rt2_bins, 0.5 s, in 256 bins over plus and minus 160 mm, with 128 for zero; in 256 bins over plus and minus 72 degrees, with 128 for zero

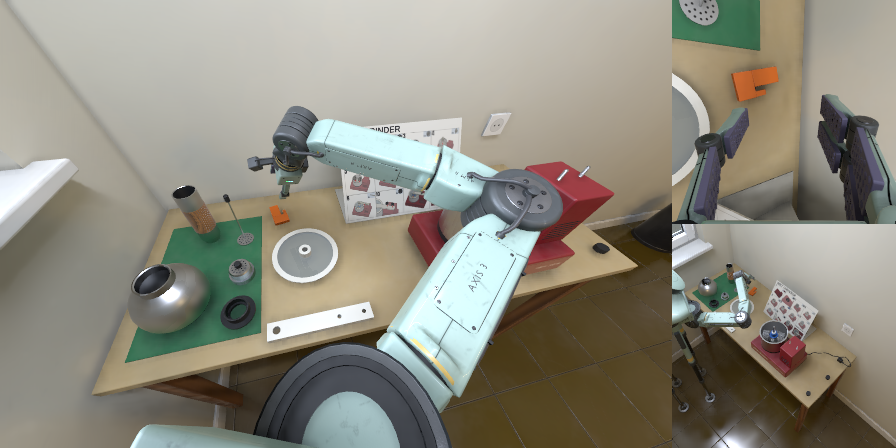R 725 236 963, 44 41 -80, 76 30 57, 66. Base. Head 8 47. Camera 235 11 1346, 68 9 -73, 14 -99 0

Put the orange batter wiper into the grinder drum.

0 131 135 109 113 128 160 115 128 128 128 128 128
